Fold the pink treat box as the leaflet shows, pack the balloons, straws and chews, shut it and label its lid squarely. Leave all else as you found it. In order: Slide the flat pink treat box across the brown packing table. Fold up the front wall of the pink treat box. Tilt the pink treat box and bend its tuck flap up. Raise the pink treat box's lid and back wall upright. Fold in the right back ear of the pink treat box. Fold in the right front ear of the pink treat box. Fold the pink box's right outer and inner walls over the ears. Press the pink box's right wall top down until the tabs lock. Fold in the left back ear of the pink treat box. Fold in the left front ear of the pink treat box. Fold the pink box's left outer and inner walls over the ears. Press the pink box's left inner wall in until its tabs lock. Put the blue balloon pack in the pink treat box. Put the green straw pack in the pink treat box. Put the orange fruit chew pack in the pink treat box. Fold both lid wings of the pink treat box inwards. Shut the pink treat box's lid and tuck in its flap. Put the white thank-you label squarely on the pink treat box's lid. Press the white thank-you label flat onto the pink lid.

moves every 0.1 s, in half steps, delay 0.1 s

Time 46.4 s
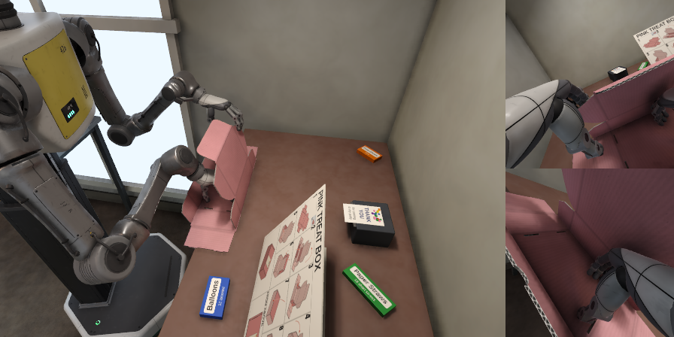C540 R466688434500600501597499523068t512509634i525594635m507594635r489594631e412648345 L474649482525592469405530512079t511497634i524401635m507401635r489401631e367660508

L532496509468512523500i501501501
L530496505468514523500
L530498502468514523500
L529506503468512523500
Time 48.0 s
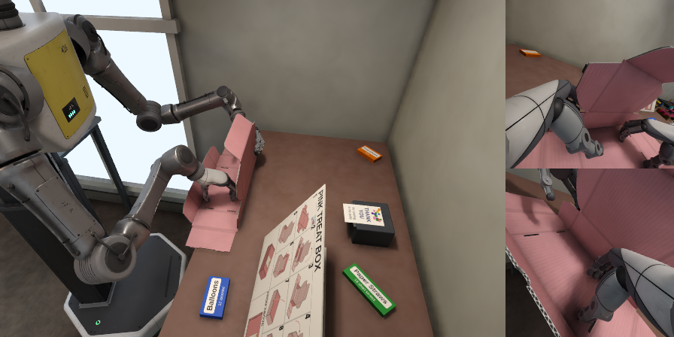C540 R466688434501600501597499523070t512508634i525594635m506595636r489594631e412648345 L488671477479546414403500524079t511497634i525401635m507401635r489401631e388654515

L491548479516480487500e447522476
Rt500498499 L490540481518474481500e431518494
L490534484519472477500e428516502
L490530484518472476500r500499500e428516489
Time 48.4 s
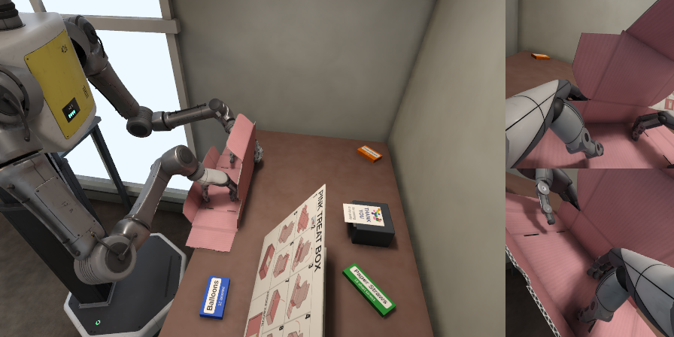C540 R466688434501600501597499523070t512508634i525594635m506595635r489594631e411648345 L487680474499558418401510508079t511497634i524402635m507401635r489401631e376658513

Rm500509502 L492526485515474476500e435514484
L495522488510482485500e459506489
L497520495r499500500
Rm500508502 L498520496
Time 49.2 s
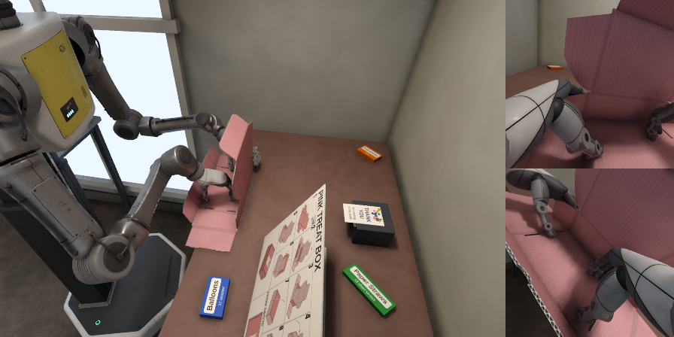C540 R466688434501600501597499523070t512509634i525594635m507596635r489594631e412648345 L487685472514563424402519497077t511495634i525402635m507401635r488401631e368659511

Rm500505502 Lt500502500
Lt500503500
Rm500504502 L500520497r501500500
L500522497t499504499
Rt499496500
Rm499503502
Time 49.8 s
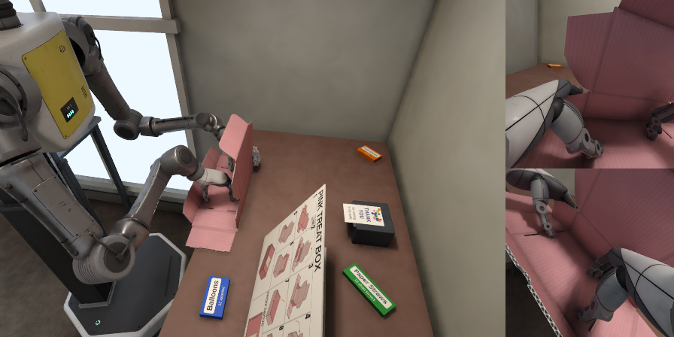C540 R466688434501600501597499523070t512509634i525594635m507596635r489594631e412648345 L487685472514563423402518497077t511495633i525402635m507401635r489401631e368659511

Lt499504500i499501500
Rt499496499 Lt499505500
R498520496m500502502
R500504494 L500522497i500500501
R500482494t500501500i500498500m500500501r500498500 L500524497
R508446494t501506500i500495500m500494499r500495500 Lt499506501r499500500
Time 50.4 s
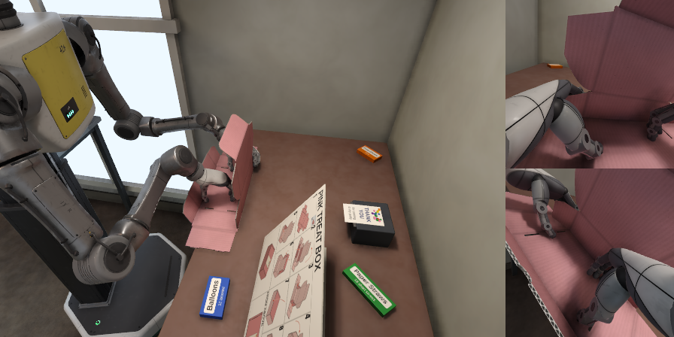C540 R466687433500600500597500523074t511505633i525594635m507597637r489594631e412648344 L487685472514563423402517497078t511496633i525401636m507401635r489401631e368659511

R511416491502502501500i500495500m500490498r500495500e529482496
R505422463502510494500t501506500i500495500m500495499r500495500e511486475 L497522497
R496448431502518486500t501505501m500495500e476494451 Lt499504500i500499500r500501500
R488476406503524481500t501511500i500494500m500498500e446500434 Lt500496500i500501500m500502500r500504500
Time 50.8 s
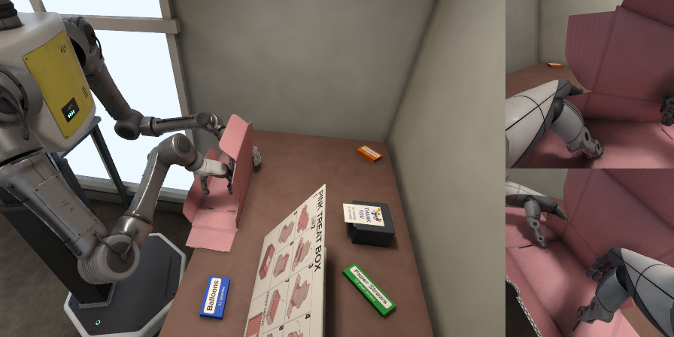C540 R467673428502600502598497518060t512512634i525587635m507589635r489588631e413645339 L487685472513563423401516497078t511496635i525401636m507401635r488401631e369659511

R483494399502526479500t500501500i500499500m500499500e427498425 Lt500489500i500505500m500504500
R481504395502526479500t500502500i500499500m500499500e420496424 Lt501481499i499510500m500505499
R483506396502526479500t500497500i500502500e417490427 L498520496t500487500i499507501m500503500
R486508399502526479500e417488435 Lt499493500i500502501m500501500
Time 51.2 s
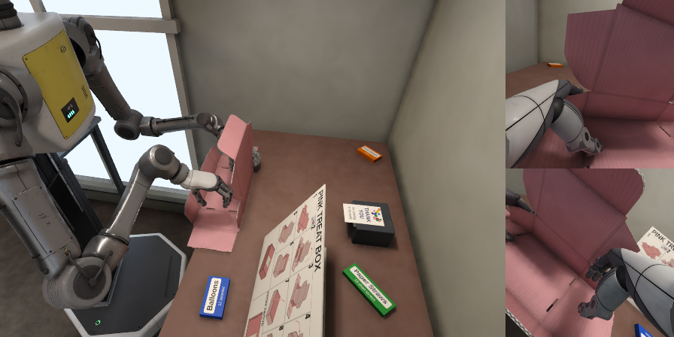C540 R464671407518598503598482501053t513517634i525585635m507587635r489587631e398644324 L487685472513563424401517497067t512488634i525404635m507404635r488405631e368659511

R491510406501526477500e422486447 L497518497t498503500i500499500m500499500
R510518432498528477500e449498480 L495520496t498506500i500499500
R537528463497528476500e480516517 L497522497t498508500i500499500m500498500
R563536493494528476500e510530550 L497524497t498509500i500499500
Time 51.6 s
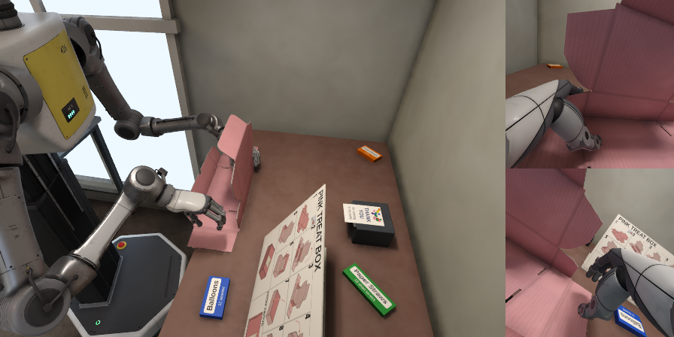C540 R466673391533594499593467482054t513515634i525586635m507586635r489587631e387644318 L487686472514563424402519497066t513485634i525401636m507404635r488405631e368659511

R573540512492526478500e528536569 L497526497t498510500
R556530537496518486500e533532570 L497526497t498511500m500499500
R529522553e526526562 Li499500500
R514516561e523520556
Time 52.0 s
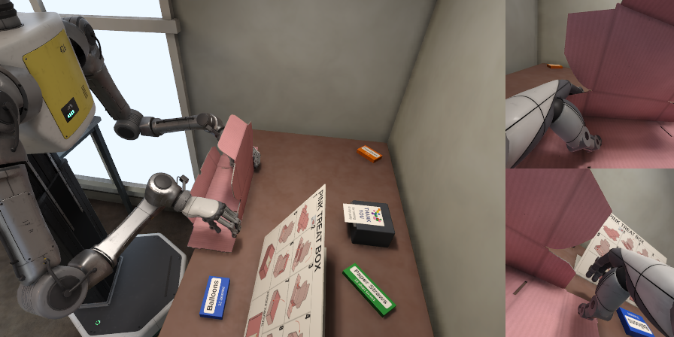C540 R478680394544589490584456469054t513515634i525586635m507586635r489587631e392650332 L487686472514563423402518497068t513485634i525400635m507402635r488405631e368659511

R508514559 Lt498512500
R488508539 L497524497
R465506520
R451504514 Lm500499500
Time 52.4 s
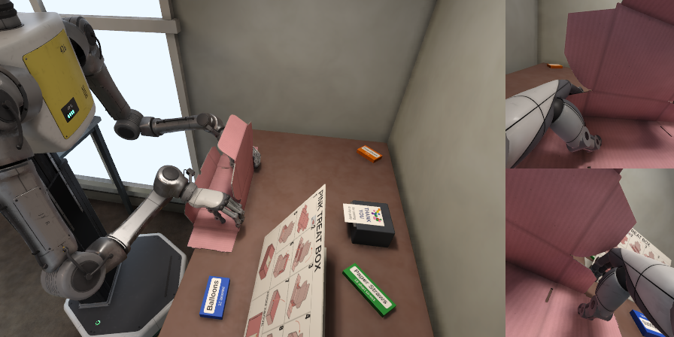C540 R477682404544589490584455469055t513515634i525586635m507586635r489587631e392653339 L487686472514563423402518497068t513485634i525399635m507402635r488405631e369659511

R452502520500498497500
R457500526500496497500e482506506
R462500533498494499500
R469500539498492499500i501497500
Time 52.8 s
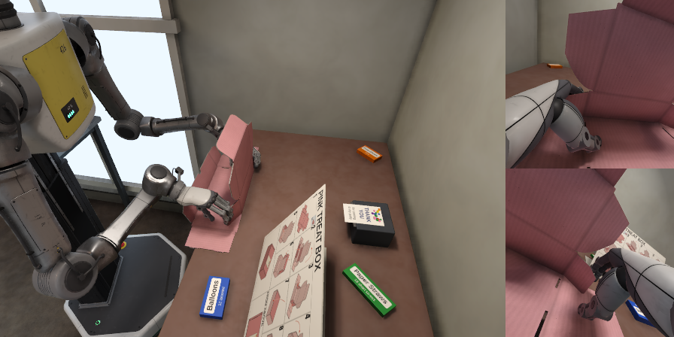C540 R468682408545589491584454471056t513515634i524588635m507586635r489587631e388655340 L487686472514563423402518497069t513486634i525399635m507401635r488405631e369659511

R475500545498492496500
R487498549498492496500i501496500
R499496551498492496500e515506531
R511494549498492496500e525504529
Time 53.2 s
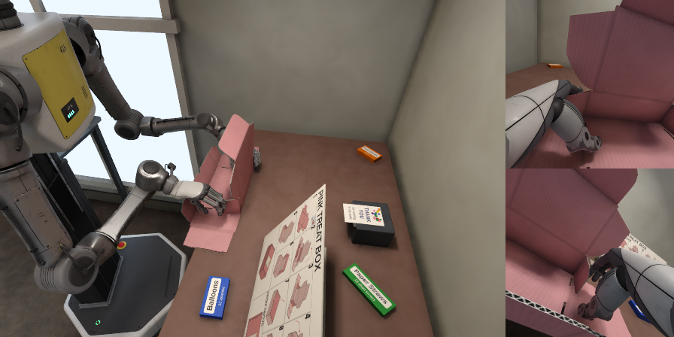C540 R463682417548587492584452476054t513515634i525586635m507586635r489587631e388657346 L487686472514563423402518497069t513486634i525399635m507401635r488405631e369659511

R522496545498494496500e528502529
R529498540498494493500
R536500535498494490500
R541502529498496490500i500501500
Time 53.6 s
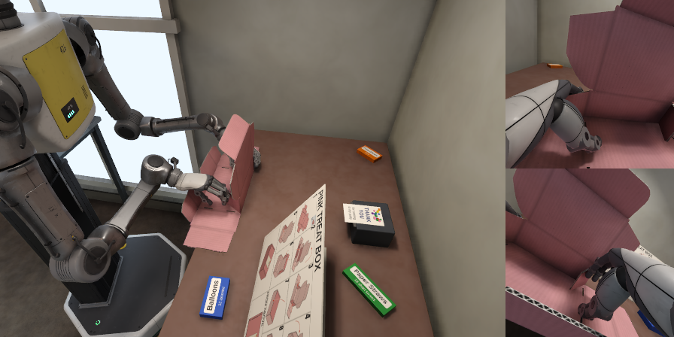C540 R468681426552585493583448480053t513515634i525584635m507586635r489587631e393657352 L487686472514563423402518497069t513486634i525399635m507401635r488405631e369659511

R544502522499498492500i500502500
R529502512500500494500
Ri500502500
hold
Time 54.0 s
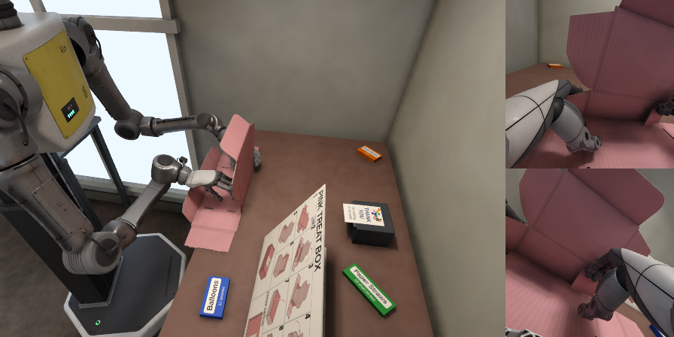C540 R475681430557582492580443482054t513515634i525585635m507586635r489587631e397656356 L487686472514563423402518497069t513486634i525399635m507401635r488405631e369659511

hold
hold
R486468491i500501500e500498484
R469434481e494498476
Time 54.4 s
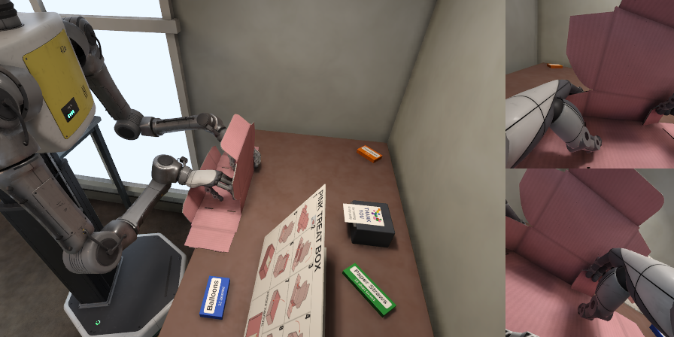C540 R474679429557582493580443482054t513515634i525585635m507586635r489587631e397656354 L487686472514563423402518497069t513486634i525399635m507401635r488405631e369659511

R455418475500498500500i500502500e485498471
R447428473499498502500t500498500i500502500m500502500r500501500e478500473
R431452470498496506500t499495500i500505500m500505500r500505500e465502467
R417480469496494507500t499493500i500507500m500507500r500507500e451502461
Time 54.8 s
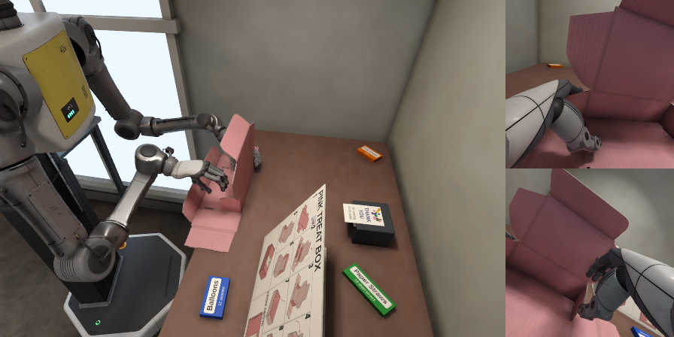C540 R462665423555583494581444483058t513514634i525588635m507588635r489589631e393656348 L487686472514563423402518497069t513486634i525399635m507401635r488405631e369659511

R411496469498492509500e444500458
R411502469498492509500m500503500e444498458
R412502470497494510500e443496459
R421506473497494510500e449492462
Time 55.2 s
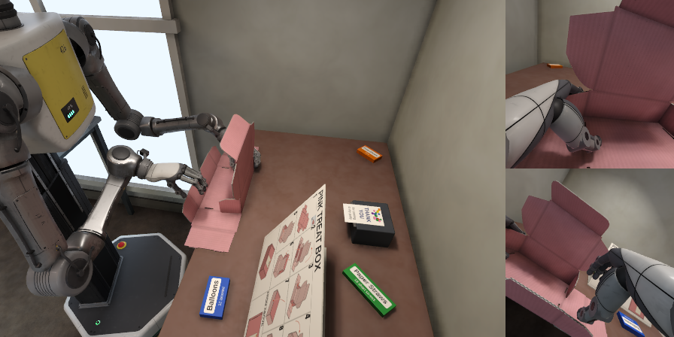C540 R444664417551586495585449489069t512508634i525594635m507593635r489594631e381656339 L487686472514563423402518497069t513486634i525399635m507401635r488405631e369659511

R463524479
R509546486
R536556491
R539552491
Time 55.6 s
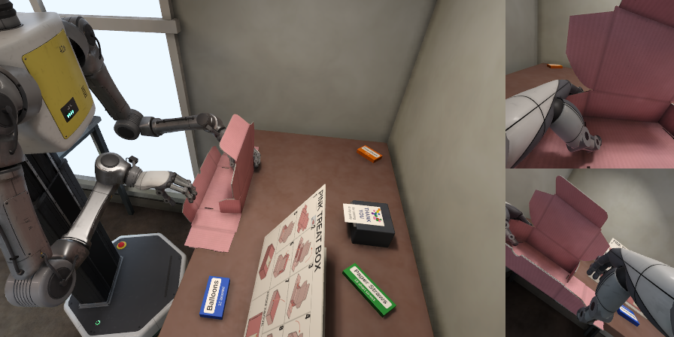C540 R442672414549587495587451491069t512508634i525594635m507593635r489594631e378654334 L487686472514563423402518497069t513485634i525399635m507401635r488405631e369659511

R539522491500498500500e526490485
R541490492500496500500e534490484
R542476496500494500500e536490488
R546478502499492502500e538490493
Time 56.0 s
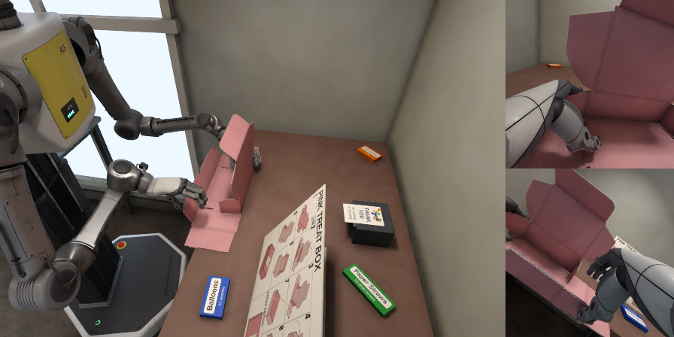C540 R450673412549587496587451493070t512507634i525594635m507593635r489594631e384652331 L487686472514563423402518497069t513485634i525399635m507401635r488405631e369659511

R546480510500492500500e540492500
R544480519500492500500e540494508
R539484528500492500500t500503500
R536486535500492500500
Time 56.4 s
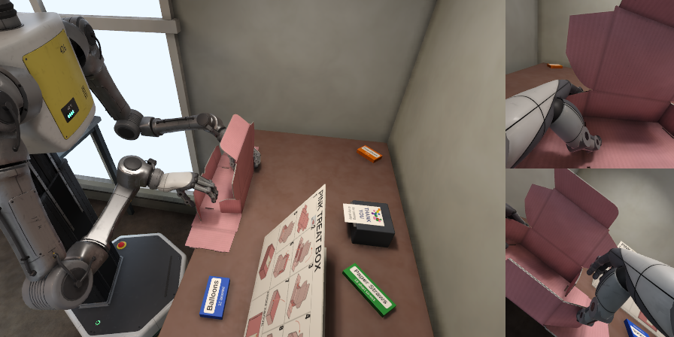C540 R458669415548587499587452498072t511506634i525594635m507593635r489594631e392651332 L487686472514563423402518497069t513485634i524399635m507401635r488405631e369659511

R528490542500494497500t501504500
R521494547501494496500
R508496549501492493500t501504500e521506531
R497498550501492490500t501504501e515506529
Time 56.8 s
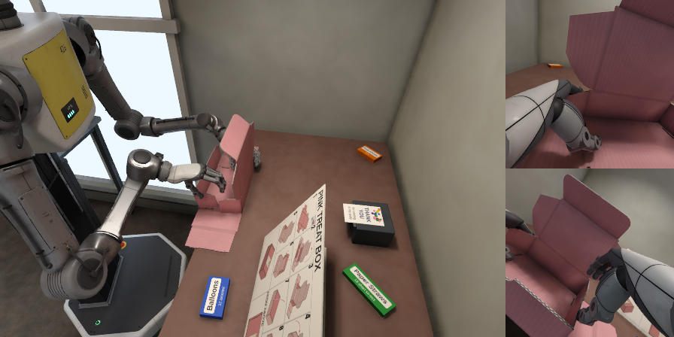C540 R462667424551586501586449502070t512508634i525594635m507593635r489594631e397652339 L487686472514563423402518497069t513485634i524399635m507401635r488405631e369659511

R486500548501494490500e505508528
R477504543501494490500
R469510539501496490500
R467514535502498491500
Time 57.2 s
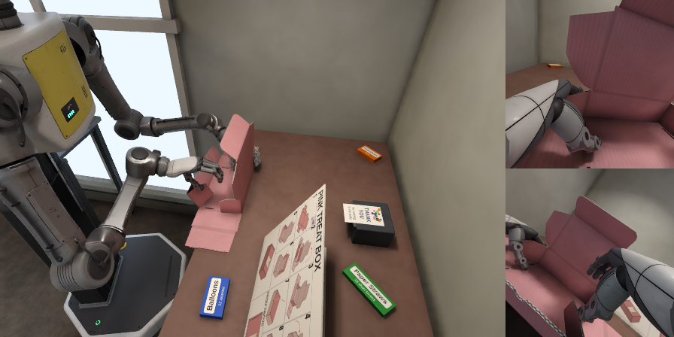C540 R458668434557582504582443506067t512511634i525594635m507593635r489594631e396654345 L487686472514563423402518497069t513485634i525399635m507401635r488405631e369659511

R479508522t500499500
R492504509t500498499
R502502501500500500500
R500498500t500497499
